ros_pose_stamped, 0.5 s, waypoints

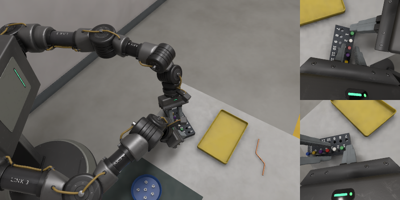R 749 -49 836, 61 29 -74, 43 -90 0, 0. L 726 13 851, 18 -43 -89, -92 -39 1, 28. Camera 615 -514 1663, 0 61 -79, 100 0 1
right_pose: {position: {x: 0.7491, y: -0.0491, z: 0.8356}, orientation: {x: -0.910, y: -0.204, z: -0.352, w: 0.080}}
right_gripper: {position: 0.0000}
left_pose: {position: {x: 0.7258, y: 0.0129, z: 0.8507}, orientation: {x: 0.812, y: -0.534, z: 0.196, w: 0.133}}
left_gripper: {position: 0.0277}

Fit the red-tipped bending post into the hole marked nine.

right_pose: {position: {x: 0.7493, y: -0.0495, z: 0.8284}, orientation: {x: -0.912, y: -0.201, z: -0.348, w: 0.079}}
right_gripper: {position: 0.0005}
left_pose: {position: {x: 0.7294, y: 0.0083, z: 0.8404}, orientation: {x: 0.811, y: -0.534, z: 0.200, w: 0.131}}
